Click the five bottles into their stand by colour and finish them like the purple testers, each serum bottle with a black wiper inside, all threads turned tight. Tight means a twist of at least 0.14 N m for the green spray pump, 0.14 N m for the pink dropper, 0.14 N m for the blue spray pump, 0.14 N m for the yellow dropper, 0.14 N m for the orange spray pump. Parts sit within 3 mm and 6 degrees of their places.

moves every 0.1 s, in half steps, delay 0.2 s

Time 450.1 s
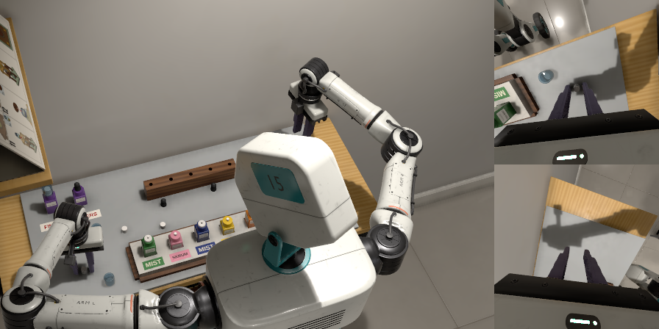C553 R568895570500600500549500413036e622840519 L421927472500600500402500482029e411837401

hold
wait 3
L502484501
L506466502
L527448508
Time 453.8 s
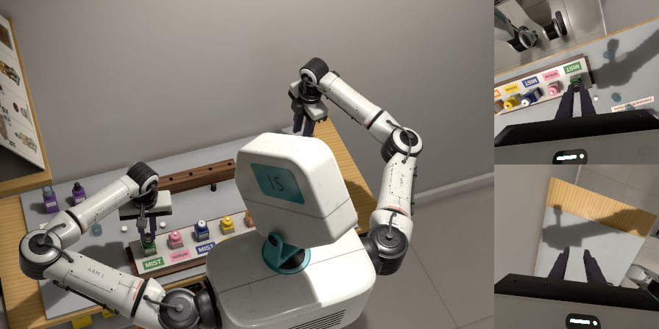C553 R568895570500600500549500413036e622840519 L463904486500600500402500482014e416827428

L500532500
hold
hold
hold
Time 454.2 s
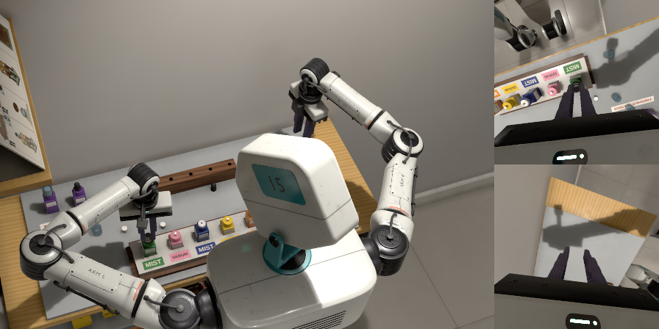C553 R568895569500600500549500413036e622840519 L463905486500600501402500482014e416827428

L500516500e501498503
L500506500
L500500500
L500496500
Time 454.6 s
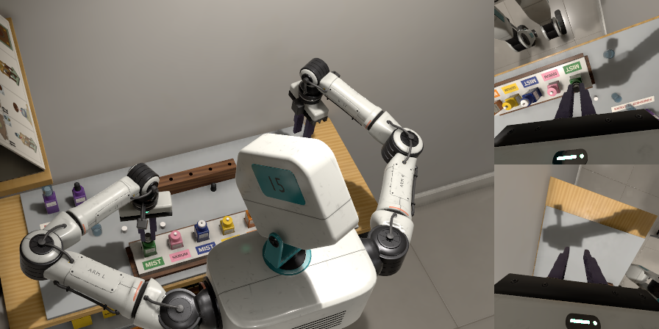C553 R568895569500600500549500413036e622840519 L463905486500600501402500482014e416827428

hold
hold
hold
L500498500500500500510
L500500500
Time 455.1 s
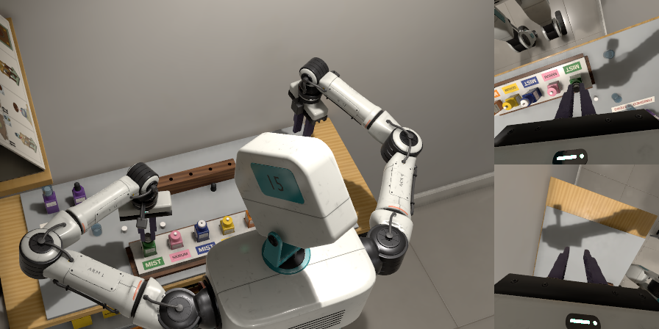C553 R568895570500600500549500413036e622840519 L463905486500600500402500482014e416826428

hold
hold
hold
hold
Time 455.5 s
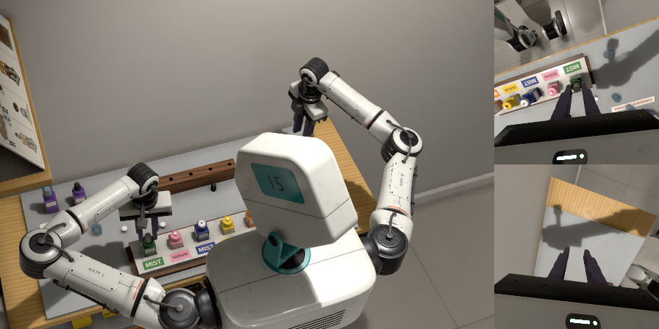C553 R568895570500600500549500413036e622840519 L463905486500600500402500482024e416826428

hold
L500484500
L499466502
L493462508
L482470517500500500505
L466498534
